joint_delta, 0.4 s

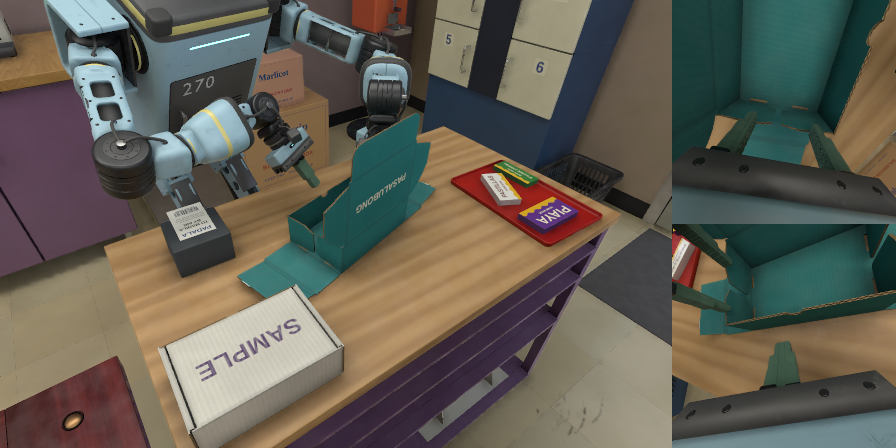R joints 97 25 -89 121 37 -78 93, 463 3 78, 50 29 -82, 15 -96 -25, 0. L joints 103 20 -77 76 74 -94 -37, 582 105 85, 0 0 -100, -100 3 0, 73. Torso joints 388. Base. Camera 1073 -582 624, -53 57 -63, 74 67 0

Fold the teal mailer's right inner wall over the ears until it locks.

R536633518518664498395500 L489502493500491512499501 T499 B500500500
